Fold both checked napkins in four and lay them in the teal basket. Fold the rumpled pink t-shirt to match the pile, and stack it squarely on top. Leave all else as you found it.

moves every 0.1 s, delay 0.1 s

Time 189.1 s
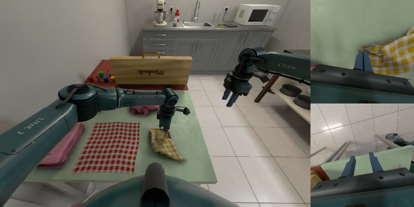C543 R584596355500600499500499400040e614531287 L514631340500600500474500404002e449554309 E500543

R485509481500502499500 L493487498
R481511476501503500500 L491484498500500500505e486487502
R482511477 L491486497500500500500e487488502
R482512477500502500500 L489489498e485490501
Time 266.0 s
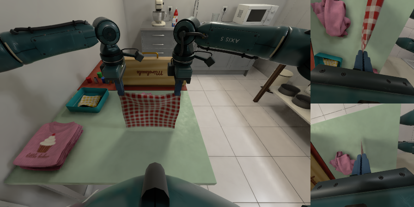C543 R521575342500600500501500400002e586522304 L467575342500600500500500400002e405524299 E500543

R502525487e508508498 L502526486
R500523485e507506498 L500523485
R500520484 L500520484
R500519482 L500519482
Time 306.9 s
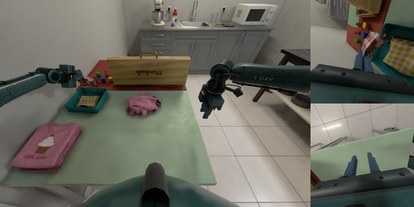C543 R555602342500600500501500400030e609532291 L391593406505553585497585447003e387548285 E500543

L498517503
L499507501
hold
hold
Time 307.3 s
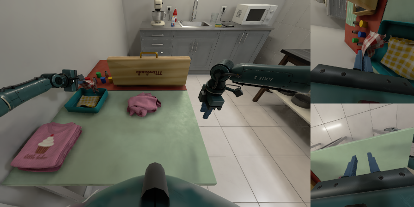C543 R555602342500600500501500400030e609532291 L391598407505553585497585447003e389552287 E500543

hold
hold
hold
L501499499
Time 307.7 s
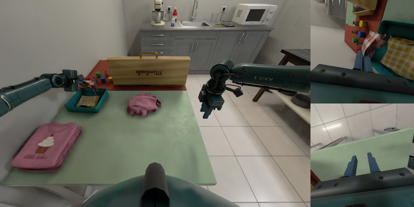C543 R555602342500600500501500400030e609532291 L391599407505553585497585447003e389552287 E500543

hold
hold
hold
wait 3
L499508500
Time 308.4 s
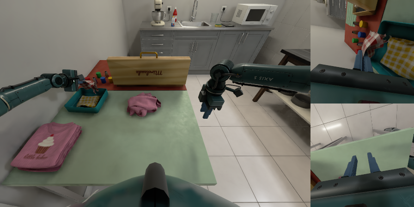C543 R555602342500600500501500400030e609532291 L391598407505553585497585447003e389552287 E500543

L499515500
L499519500
L499517499
L498516496499500500500
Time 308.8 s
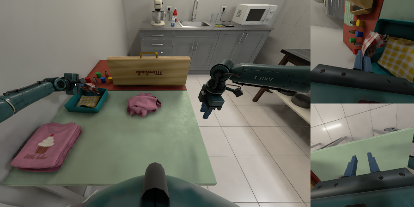C543 R555602342500600500501500400030e609532291 L391604407505553585497585447003e390555287 E500543

L499515493498500501500
L499514490497500501500
L499514487497500500500e494497495
L499515485497500500500
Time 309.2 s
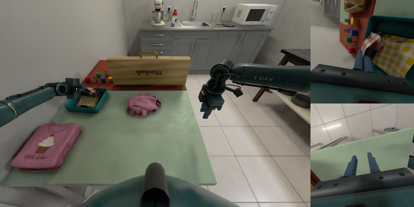C543 R555602342500600500501500400030e609532291 L390611403505556583497583444003e390557286 E500543

L500514485496500500500
L500515485494500500500
L500515484493500500500
L500516484492500501500
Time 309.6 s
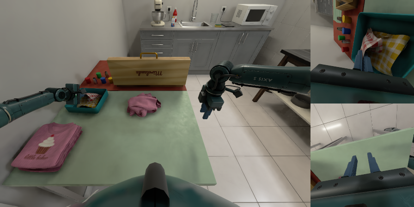C543 R555603342500600500501500400030e609532291 L390618397504561579497579439003e387556284 E500543

L499515485492500501500
L500513487492501500500
L500512488493500500500
L500510489493500500500
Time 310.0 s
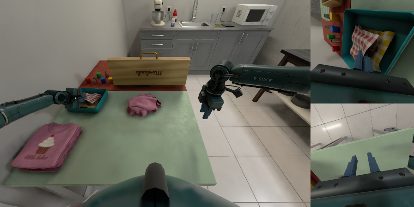C543 R555603342500600500501500400030e609532291 L390624391505570571496571430003e386556282 E500543

L500509490493500501500
L500508492494500501500
L500507493494500500500
L500505496
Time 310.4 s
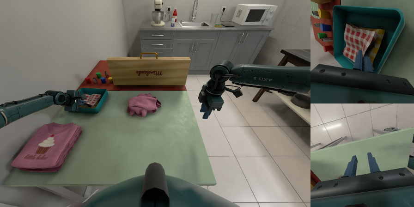C543 R555603342500600500501500400030e609532291 L390627387504576565495565424003e386556282 E500543

L500502498
hold
hold
hold
L500500500500500500510
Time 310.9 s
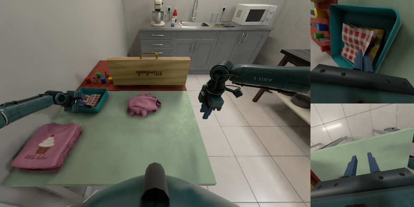C543 R555603342500600500501500400030e609532291 L390628386504578563496563423003e386556282 E500543

L500499500500500500506
L500499500500500500506
L500499499
L500498498500500500504
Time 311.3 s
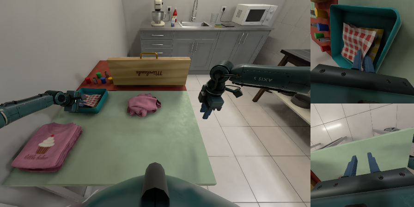C543 R555603342500600500501500400030e609532291 L390628386504578563496563423010e386556282 E500543

L500497497
L499496495
L499494492
L500491490
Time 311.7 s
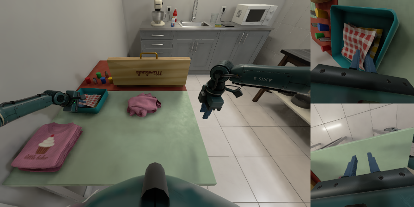C543 R555603342500600500501500400030e609532291 L389627385504578563496563423014e384555281 E500543

L499489489
L499489489
L500488489e490489489
L500487491499500500505e492489491
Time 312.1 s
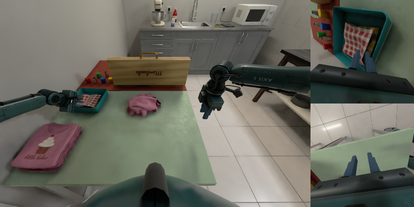C543 R555603342500600500501500400030e609532291 L389623380504578563496563423014e380552276 E500543

L502485494497500501500e496490497
L504484495495500501505
L506482496494500500500
L509480497493500500503
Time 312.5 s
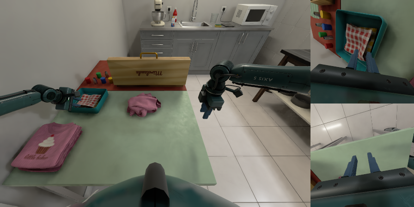C543 R555603342500600500501500400030e609532291 L390617377503580560495560420023e378547274 E500543

L512477498493500500500
L514476498494500500504
L515474498494500500500
L515475499494500500500
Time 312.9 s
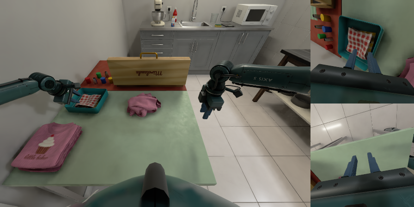C543 R555603342500600500501500400030e609532291 L394607376503585552495552415030e378543275 E500543

L511484500496500500500
L504494500
L500500500
hold
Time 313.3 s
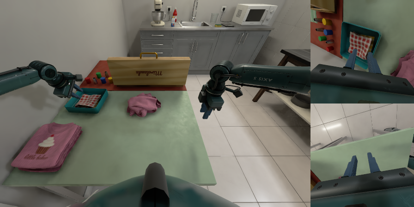C543 R555603342500600500501500400030e609532291 L399600376503588547495547412030e379541277 E500543

hold
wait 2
L500501500
hold
hold
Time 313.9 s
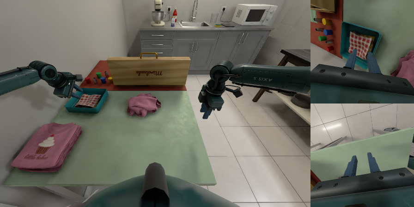C543 R555603342500600500501500400030e609532291 L399600376503588547495547412030e379541277 E500543

hold
L491512507500500500494
L482523514501500500500
L479528516
L481526515502500500494
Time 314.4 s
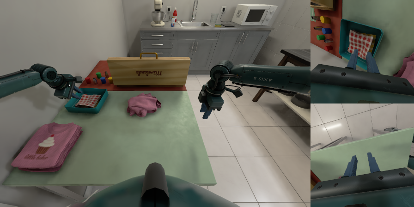C543 R555603342500600500501500400030e609532291 L395605379503588547495548412024e381543279 E500543

L486524511
L491523507502500500494e508509509
L495522504
L498521502
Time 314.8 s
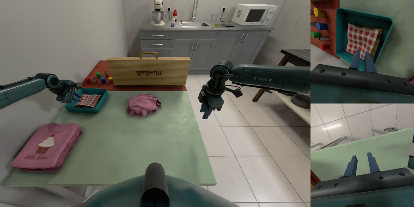C543 R555603342500600500501500400030e609532291 L389616383503587549495549413012e385549283 E500543

L499520501
L500518501
L499518500
L500517501
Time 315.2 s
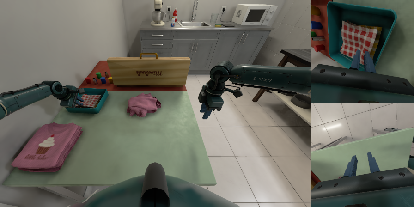C543 R555603342500600500501500400030e609532291 L388625384503587550495550413012e388553285 E500543

L500517500
L500515500
L500509500
hold
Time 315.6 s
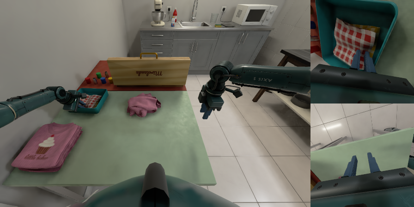C543 R555603342500600500501500400030e609532291 L388631385503586550495550414012e390557287 E500543

hold
hold
L500493499
L501483498
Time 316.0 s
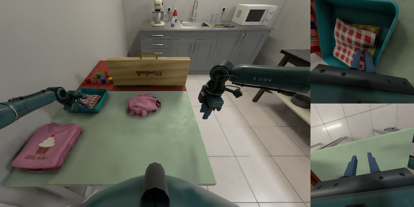C543 R555603342500600500501500400030e609532291 L388632385503586550495550414012e390557287 E500543

L501476498
L502474497
L503476496
L504476496500500500504e491484495
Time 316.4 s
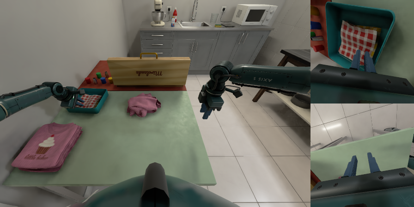C543 R555603342500600500501500400030e609532291 L389623384503587550495550414012e387553284 E500543

L506475495
L508475494499500500506
L513476493
L516475493499501500505
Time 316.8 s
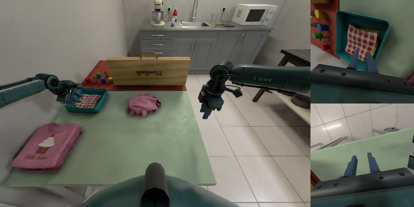C543 R555603342500600500501500400030e609532291 L391613381503587550495550413021e383546281 E500543

L520475491498501500500
L522475490498500500504
L525475490
L524476490
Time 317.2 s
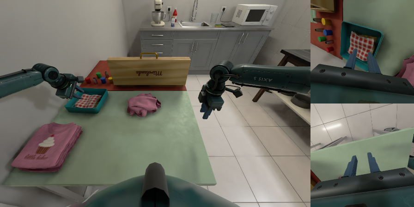C543 R555603342500600500501500400030e609532291 L399602378503588548495548412030e381541279 E500543

L516485493499500500500
hold
L501501500
hold
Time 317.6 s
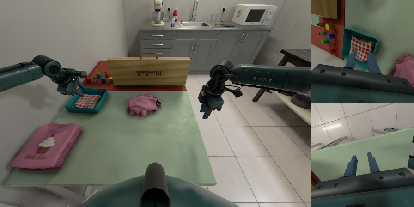C543 R555603342500600500501500400030e609532291 L406595375502588547495547412030e380539278 E500543

R499500501
R492500506503500501500
R484501511506500501503
R480501514507500501500
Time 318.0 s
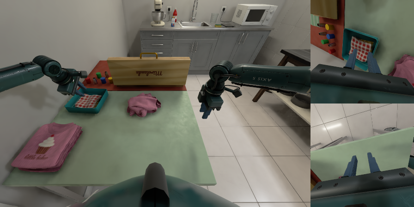C543 R553603343499600502501502400030e609532292 L406596375503588547495547412030e380539278 E500543

R480500514507500501500 L500500500
R480500514507500501500
R480500514507500501500
R480500515507500501500
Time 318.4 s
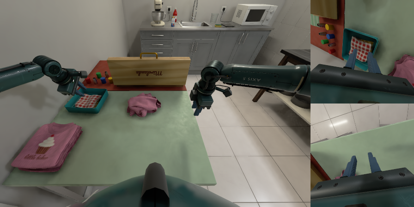C543 R545603348498599512501512401033e604533295 L406596375503588547495547412030e380539278 E500543

R480500514507500501503
R480501514507500502500
R480501514507500502500
R480500514507500501500
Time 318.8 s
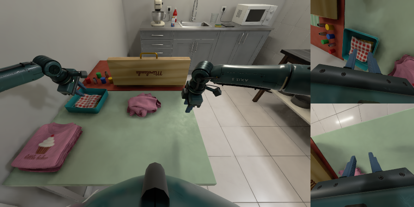C543 R536603354496598521500521402036e599534299 L406596375503588547495547412030e380539278 E500543

R480500514507500501500
R480500514507500501500
R481501514506500501504
R480501514507500502500
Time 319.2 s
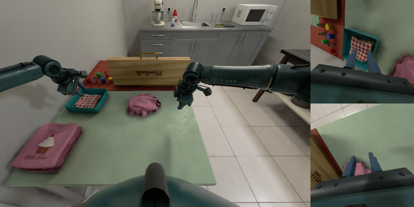C543 R528604360494595531500531405036e593535302 L406596375503588547495547412030e380539278 E500543

R480501514507500502500
R480500514507500501500
R481500514507500501500e483499507
R481501514507500501500
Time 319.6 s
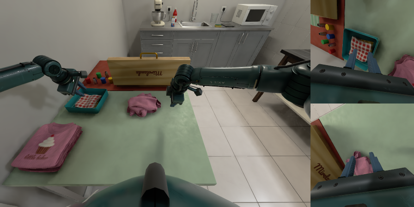C543 R519604366492591540499540408040e586536305 L406596375503588547495547412030e380539278 E500543

R481500514507500501503
R480501513507500501500
R480501514507500501500
R480501514507500501500
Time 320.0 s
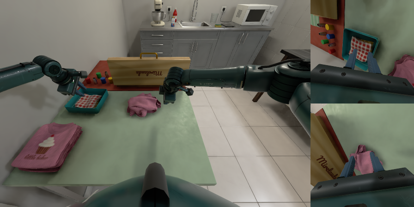C543 R511604372491587549499549413043e579537308 L406596375503588547495547412030e380539278 E500543

R482500513506500502500
R489500508504500501500
hold
R500500500
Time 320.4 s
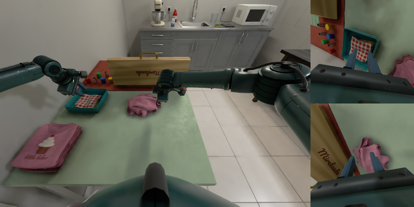C543 R504604377489582556498556417043e573539310 L406596375503588547495547412030e380539278 E500543

hold
R500500500
hold
R498505498499500499503
R495514496498500498500
R493521494496501497504
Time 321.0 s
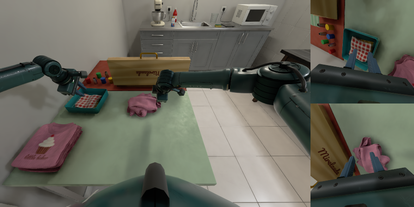C543 R503605377490582556498556417045e572539310 L406596375503588547495547412030e380539278 E500543

R492521494496501497500
R492520495496501497500
R493519496496501496500
R494518497496501496503
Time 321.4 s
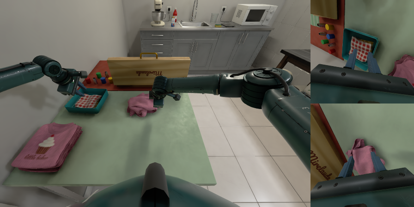C543 R500613375494585552499552414049e566543310 L406596375503588547495547412030e380539278 E500543

R496517498496501497500
R497516499497500497500
R497514501
R497514502
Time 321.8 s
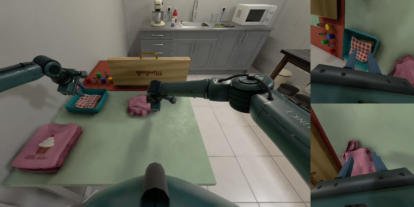C543 R498621374499588547501547412052e560547311 L406596375503588547495547412030e380539278 E500543

R498513503
R498513504
R498511506
R499510507
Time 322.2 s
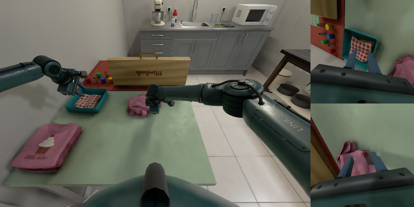C543 R497626375500588547502547412052e556551310 L406596375503588547495547412030e380539278 E500543

R500510508
R500507507
hold
hold
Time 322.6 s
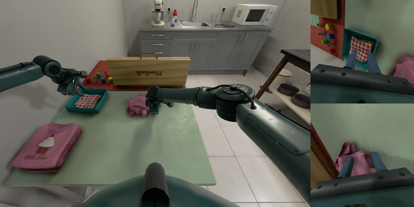C543 R497630378499588547502547412052e553554309 L406596375503588547495547412030e380539278 E500543

hold
R500500500
hold
R500500500500501500494
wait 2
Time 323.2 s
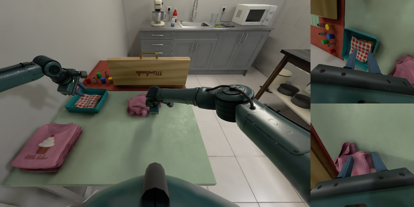C543 R497630378500588547501547412051e553554309 L406596375503588547495547412030e380539278 E500543

R500500500500500500494
hold
R500500500500500500494
hold
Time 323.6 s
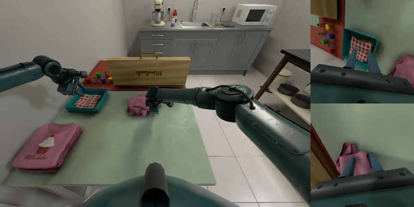C543 R497630378500588547501547412040e553554309 L406596375503588547495547412030e380539278 E500543

R500500500500500500494
hold
R500500500500500500494
hold
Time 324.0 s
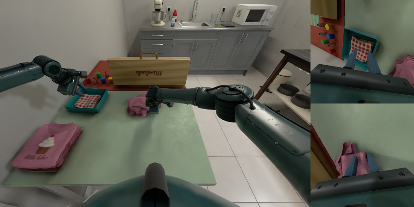C543 R497630378500588547501547412028e553554309 L406596375503588547495547412030e380539278 E500543

R500500500500500500494
hold
R500500500500500500494
hold
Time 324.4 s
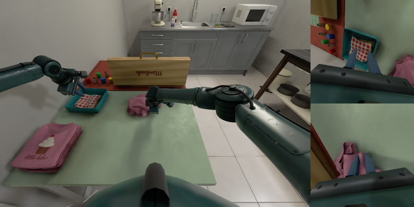C543 R497630378500588547501547412016e553554309 L406596375503588547495547412030e380539278 E500543

R500500500500500500497
hold
R500500500500500500497
hold
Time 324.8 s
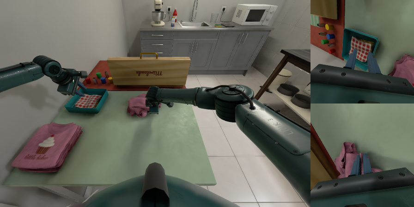C543 R497630378500588547501547412007e553554309 L406596375503588547495547412030e380539278 E500543

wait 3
R500500500500500500504
hold
R499494499501500500500
R499482499502499501500
R500473498503500501500
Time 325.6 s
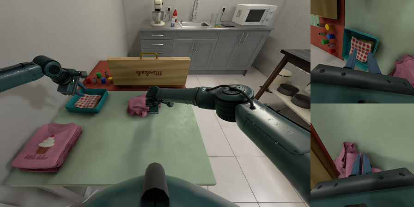C543 R496629378500588548501548412006e553554309 L406596375503588547495547412030e380539278 E500543

R500469498504500501500
R499469497504500501500
R499469497504500501500
R499470497504500501500
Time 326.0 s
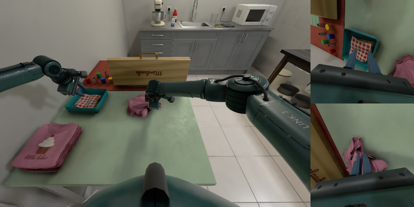C543 R496617377498585552501552415006e559546311 L406596375503588547495547412030e380539278 E500543

R499469497504500501500
R499468497504499501500
R499468496504499501500
R500468495504500501500e508480499
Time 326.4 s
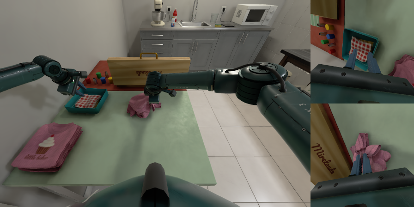C543 R496604375497582557500557418006e563539311 L406596375503588547495547412030e380539278 E500543

R500468495504500502500e509479498 Le500497500
R500468495505499502500
R500467495505499503500
R500467495505499503500
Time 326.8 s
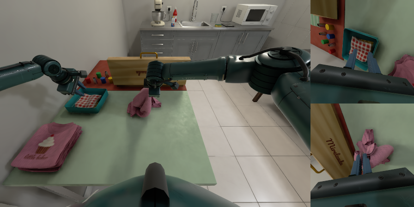C543 R496590373494579562499562421006e568530310 L406595375503588547495547412030e380538278 E500543

R500467495505500503500
R500467494505500502500
R500466493505499502500
R500467493505499503500
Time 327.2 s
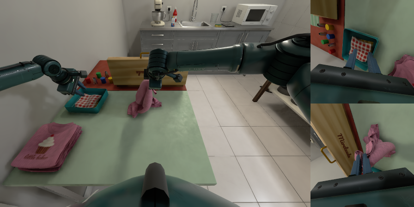C543 R496576371491574567497567426006e572524308 L406595375503588547495547412030e380538278 E500543

R500467493505499503500
R500466493505499503500
R500466493505499503500
R500466492505499503500
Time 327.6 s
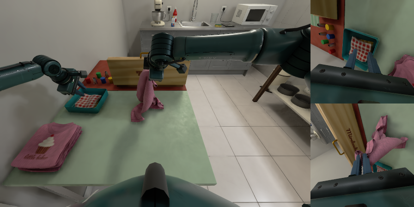C543 R496562368486568572496572431006e576518306 L406595375503588547495547412030e380538278 E500543

R500465492505500503500e506481492
R500465491505500503500e506482492
R500465491505499502500
R500465491505499502500
